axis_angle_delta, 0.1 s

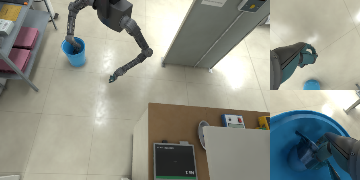R 319 -297 230, 28 -18 -94, -79 51 -34, 0, tips 15 40 123, 21 60 124, 2 47 125, -12 49 121. L 397 270 280, 49 -76 -41, 24 -34 91, 0, tips 33 -78 94, 29 -110 121, 6 -40 64, -10 -37 59. Base. Camera 1052 850 1910, -41 -14 -90, -59 79 15

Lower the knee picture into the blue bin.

right position: 0.0 0.1 -4.4; rotation: 0.32 -0.94 -0.06 0.2; gripper: 0.1; thumb: -0.2 0.8 -0.3; index: 0.0 -0.1 0.0; middle: 0.2 -0.9 -0.5; ring: 0.0 0.0 0.0
left position: 0.0 0.0 0.0; thumb: -0.1 0.0 0.0; index: 0.0 0.0 0.0; middle: 0.0 0.0 0.0; ring: 0.0 0.0 0.0
base: 0.0 0.0 0.0
